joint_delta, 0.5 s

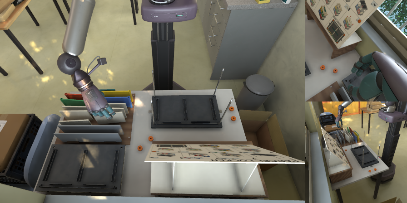R joints 46 70 28 61 12 47 -73, 630 -224 297, -13 12 -98, 85 52 -5, 29, tips 15 25 124, 24 69 125, 6 69 125, -10 40 66, -21 39 59. Torso joints 927. Base. Camera 1022 9 917, -57 -7 -82, -3 100 -6

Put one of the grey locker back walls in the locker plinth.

R496500499500499498503501t500500500i500500500m500500500r500500501l500500500 B463430504
